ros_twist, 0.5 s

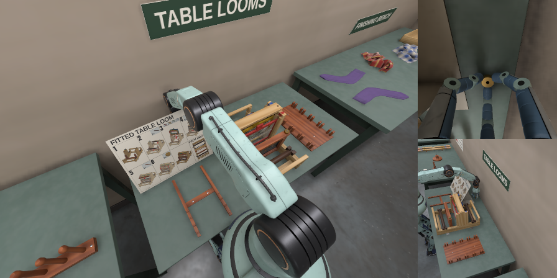R 655 7 16, 0 1 -100, 86 -51 0, 20, tips 0 -17 147, 16 9 147, -16 10 147. Base. Head -31 54. Camera 35 172 779, 50 -30 -81, -52 -86 0

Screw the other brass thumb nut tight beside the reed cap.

twist: {linear: {x: 0.000, y: 0.000, z: 0.028}, angular: {x: 0.00, y: 0.00, z: 0.02}}
gripper: {position: 0.005}
thumb: {thumb_x: 0.000, thumb_y: -0.002, thumb_z: 0.000}
index: {index_x: 0.001, index_y: 0.000, index_z: -0.001}
middle: {middle_x: -0.002, middle_y: 0.000, middle_z: -0.001}
cmd_vel: {linear: {x: 0.000, y: 0.000}, angular: {z: 0.000}}
head: {pan: 0.00, tilt: 0.00}
